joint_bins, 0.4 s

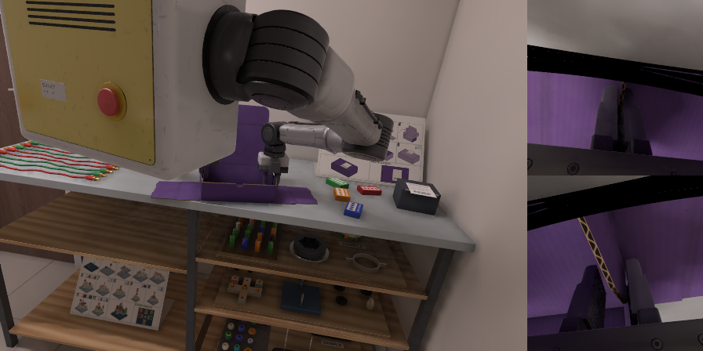R joints 67 20 -91 85 69 -80 35, 526 -51 37, 0 0 -100, 53 -85 0, 24. L joints 77 36 -110 118 51 -81 122, 439 155 54, 27 16 -95, 51 -86 0, 3. Torso joints 488. Base. Camera -369 -392 415, 87 36 -34, 41 -90 10

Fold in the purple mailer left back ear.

128 128 128 128 128 128 128 48 128 128 128 128 128 128 128 12 128 128 128 128
